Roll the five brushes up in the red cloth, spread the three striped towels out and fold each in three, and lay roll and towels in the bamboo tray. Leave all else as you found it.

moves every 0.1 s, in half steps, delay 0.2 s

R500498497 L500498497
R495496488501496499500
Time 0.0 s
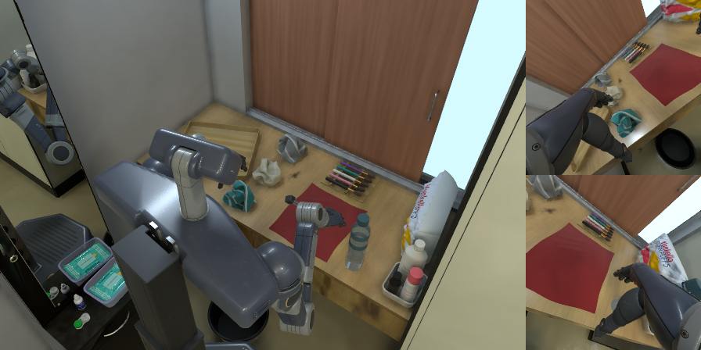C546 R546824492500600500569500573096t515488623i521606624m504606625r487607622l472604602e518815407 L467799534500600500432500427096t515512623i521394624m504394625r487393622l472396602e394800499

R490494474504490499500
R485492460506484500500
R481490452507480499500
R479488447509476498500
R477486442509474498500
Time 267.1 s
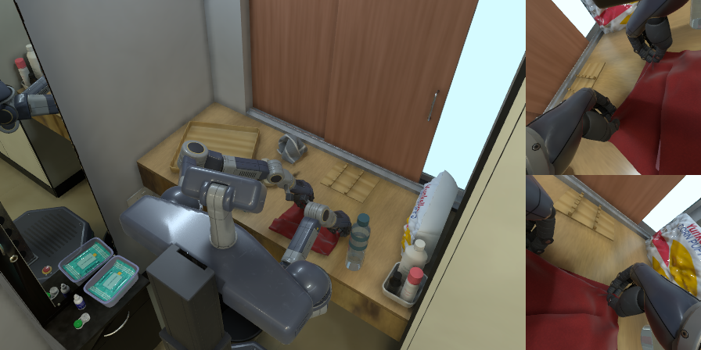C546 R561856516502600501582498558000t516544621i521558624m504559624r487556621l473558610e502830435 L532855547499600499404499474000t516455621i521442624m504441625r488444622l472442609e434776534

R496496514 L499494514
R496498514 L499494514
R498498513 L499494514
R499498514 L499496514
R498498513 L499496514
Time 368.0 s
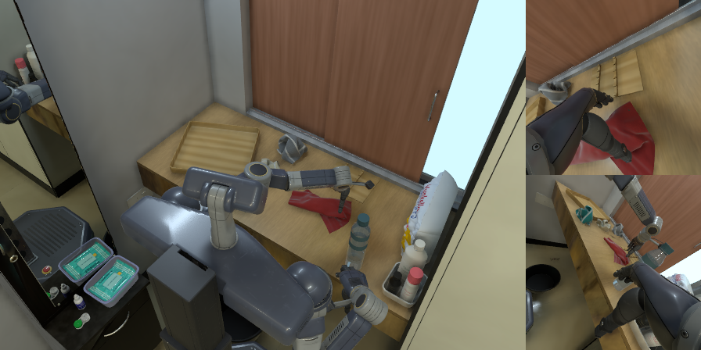C546 R556828436497598521489479597096t515488623i521605625m504606625r487607622l472604602e523837365 L569849548498599489480489403096t515512623i521396625m504394626r487393622l472395602e488781511

L497520500500500500500
L496522498
L496520498500502500500
L495510494e500498500
L490502492500504500500
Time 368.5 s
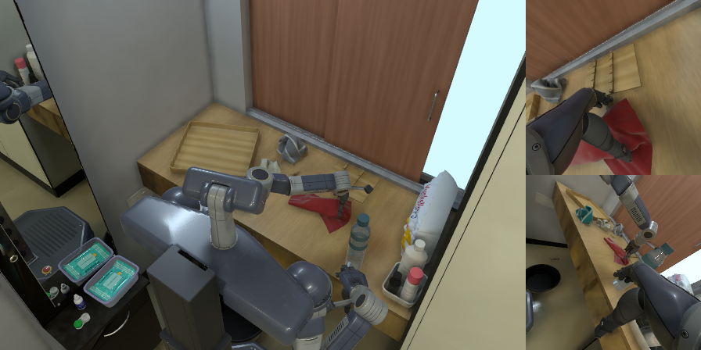C546 R556828436497598521489479597096t515488623i521605625m504606625r487607622l472604602e523837365 L569855547497599489479488403096t515512623i521396625m504394626r487393622l472395602e489784509

L489498491500506500500
L486498491500506500500
L488498489499504499500
L489498491499504499500
L489498491500506500500
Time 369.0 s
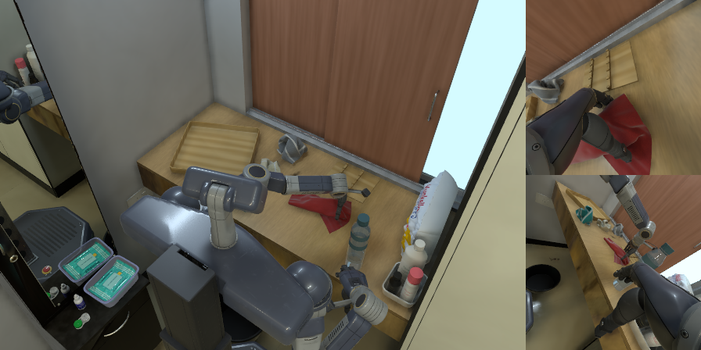C546 R556828436497598521489479597096t515488623i521605625m504606625r487607622l472604602e522837365 L567856545497599489475488404096t515512623i521396625m504394626r487393622l472395602e485783513

L488498489500506500500
L488498489500506500500
L489498491
L489500491499504501500
L489500491499506501500
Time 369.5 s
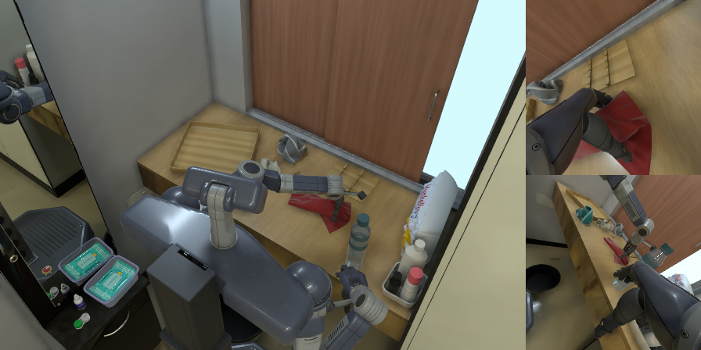C546 R556828436497598521489479597096t515488623i521605625m504606625r487607622l472604602e522837365 L565856543497599489470488405096t515512623i521396625m504394626r487393622l472395602e481783517

L488498492500506500500
L486498494500506500500
L486498494500506500500
L486500491500506500500
L486500491500506500500
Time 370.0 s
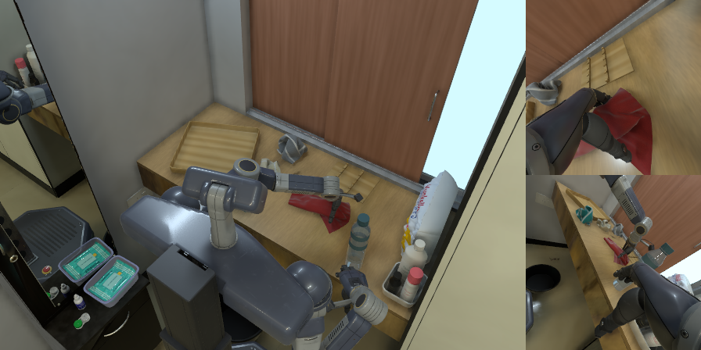C546 R556828436497598521489479597096t515488623i521605625m504606625r487607622l472604602e522837365 L562856541495599489465488407096t515512623i521396625m504394626r487393622l472395602e477783520

L488498492500506500500
L486498494499506499500
L488498492499506499500
L486500494500504500500
L488500492500504500500
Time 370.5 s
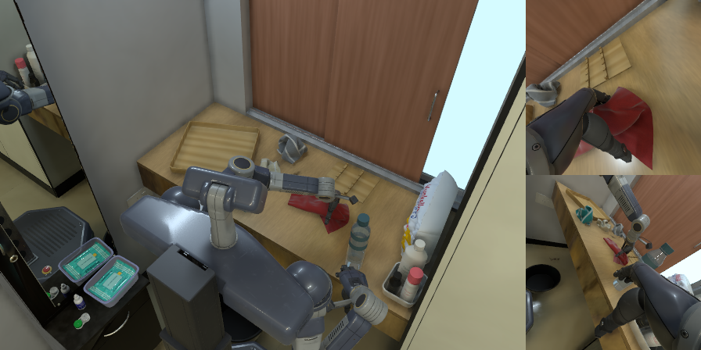C546 R556828436497598521489479597096t515488623i521605625m504606625r487607622l472604602e522837365 L559856539495599489460488409096t515512623i521396625m504394626r487393622l472395602e473783522

L488500492500506500500e488494508
L485498492500506500500
L485498492500506500500
L486498494500506500500
L488500492500506500500
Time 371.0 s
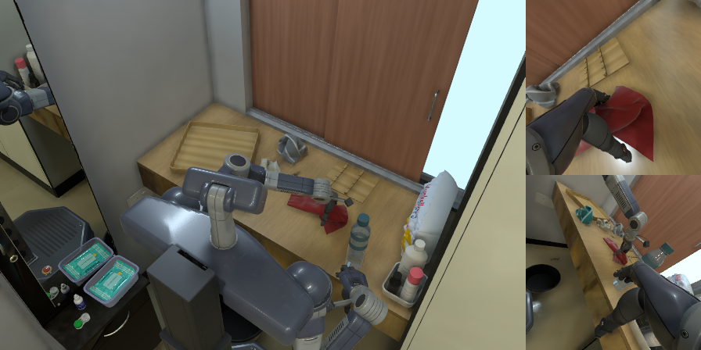C546 R556828436497598521489479597096t515488623i521605625m504606625r487607622l472604602e523837365 L556856537495599489456488411096t515512623i521395625m504394626r487393622l472395602e470782524

L488500492500504500500
hold
L496498498
hold
hold
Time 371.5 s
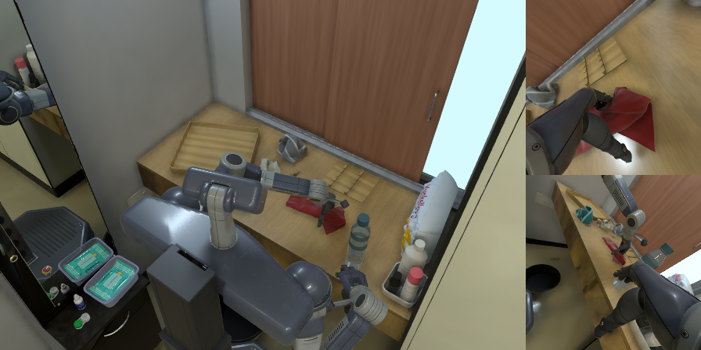C546 R556828436497598521489479597096t515488623i521605625m504606625r487607622l472604602e523837365 L554856536495599490452488413096t515512623i521396625m504393625r487393622l472395602e467782526

hold
hold
L493498495500502500500
L489500491
L486500491
L486500491
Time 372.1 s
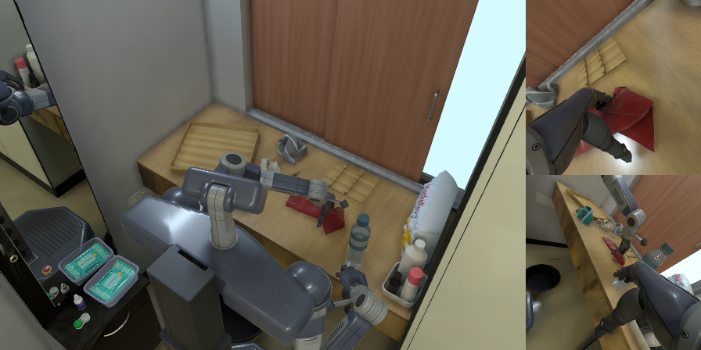C546 R556828436497598521489479597096t515488623i521605625m504606625r487607622l472604602e523837365 L553856535494599490452488413096t515512623i521395625m504393625r487393622l472395602e466782526

L488498492500502500500
L488498489
L486498491
L488500492499502501500
L489500491
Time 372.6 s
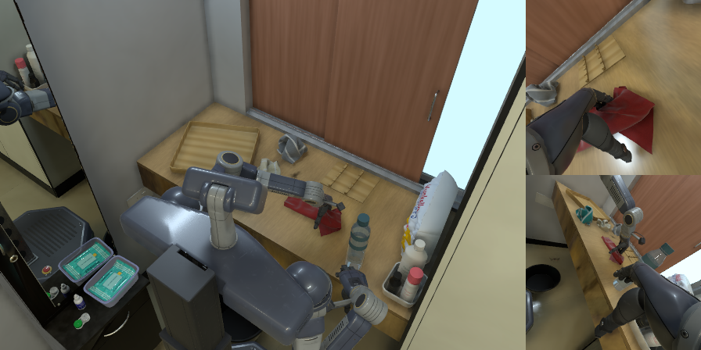C546 R556828436497598521489479597096t515488623i521605625m504606625r487607622l472604602e523837365 L550856533494599490451488414096t515512623i521396625m504393625r487393622l472395602e463782527

L488498489500502500500
L488498489e493492504
L486500491
L486500491
L488500489500502500500
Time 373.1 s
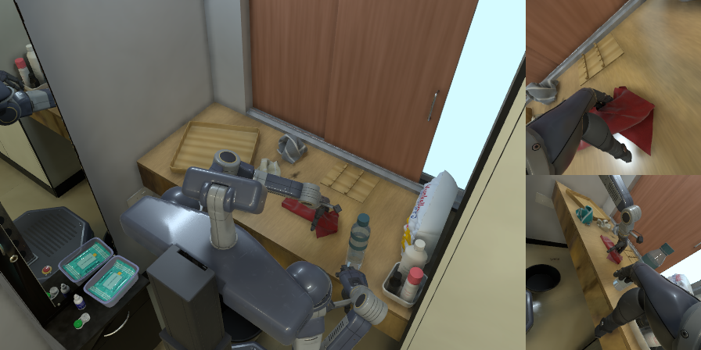C546 R556828436497598521489479597096t515488623i521605625m504606625r487607622l472604602e522837365 L547856531494599490449488415096t515512623i521396625m504393625r487393622l472395602e461781528

L489500491
L486500491
L486498491500502500500
L488498489
L489500491
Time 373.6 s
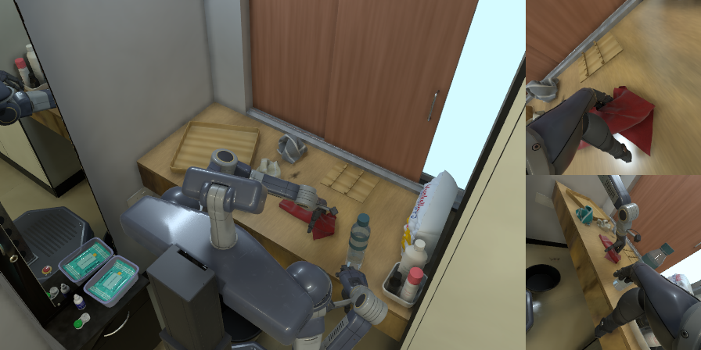C546 R556828436497598521489479597096t515488623i521605625m504606625r487607622l472604602e522837365 L544856528494599490449488415096t515512623i521396625m504393625r487393622l472395602e459782529

L489500491
L486498491499502501500
L486498491
L488500489500502500500
L488500489
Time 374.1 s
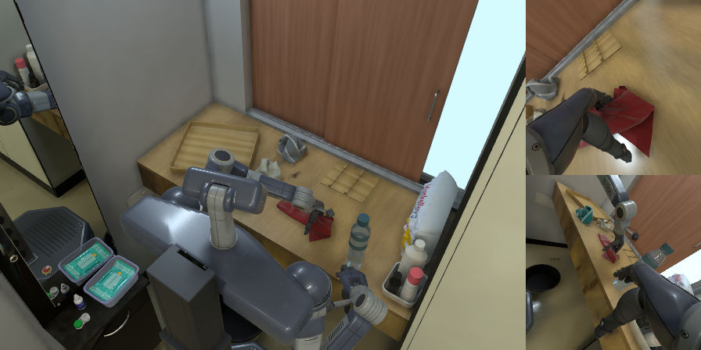C546 R556828436497598521489479597096t515488623i521605625m504606625r487607622l472604602e523837365 L541856526493599490447488416096t515512623i521396625m504393625r487393621l472395602e456782530

L488500492
L488500492500502500500
hold
hold
L499498499
